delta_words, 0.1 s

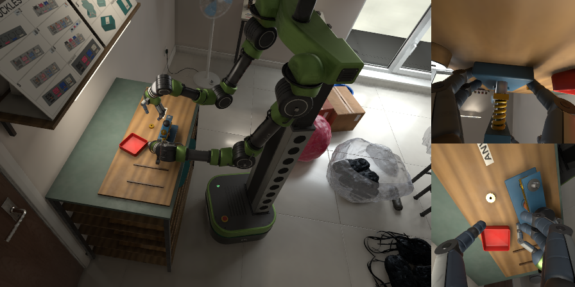R -210 1044 1045, 0 100 0, 91 0 -41, 59, tips 0 -39 146, 12 37 146, -12 38 147. L -149 1166 941, 11 69 71, -99 2 14, 80, tips 0 49 145, 12 -51 146, -12 -45 146. Base. Camera 2082, 9 76 64, 99 -11 0

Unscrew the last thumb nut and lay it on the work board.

R right 15 up 18 near 23 cw 8 tipright 1 open 1t500500500i500501501m500500500 L right 1 down 4 tipleft 1 close 15t500458490i500538494m500533493 B500500500
